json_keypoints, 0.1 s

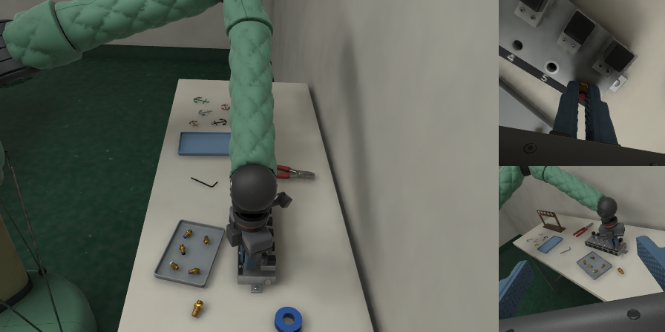R 648 -92 1227, -5 98 -19, 100 3 -9, 110. L 708 404 849, 0 0 -100, 93 -38 0, 9. Camera 1085 -32 1563, -52 58 -62, 72 69 5
{"right": {"points": [654.4, -209.3, 1249.8, 583.7, -93.8, 1232.8, 713.2, -89.5, 1221.3]}, "left": {"points": [708.1, 403.8, 969.0, 721.0, 398.3, 849.0, 694.3, 409.3, 849.1]}}

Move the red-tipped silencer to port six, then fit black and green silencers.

{"right": {"points": [654.6, -209.3, 1249.7, 583.8, -93.8, 1232.8, 713.2, -89.3, 1221.2]}, "left": {"points": [708.4, 404.1, 969.2, 714.3, 396.5, 849.2, 701.4, 411.8, 849.3]}}
